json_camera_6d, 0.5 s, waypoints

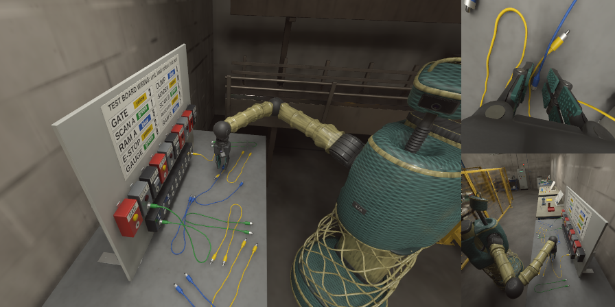R -45 60 1259, -1 77 64, -98 -14 16, 29. Base. Camera 831, 2 -81 -58
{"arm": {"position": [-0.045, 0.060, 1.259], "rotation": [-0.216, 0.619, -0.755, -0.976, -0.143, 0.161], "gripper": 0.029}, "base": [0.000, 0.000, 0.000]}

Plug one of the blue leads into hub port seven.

{"arm": {"position": [-0.047, 0.085, 1.277], "rotation": [-0.224, 0.617, -0.754, -0.975, -0.147, 0.169], "gripper": 0.024}, "base": [0.000, 0.000, 0.000]}
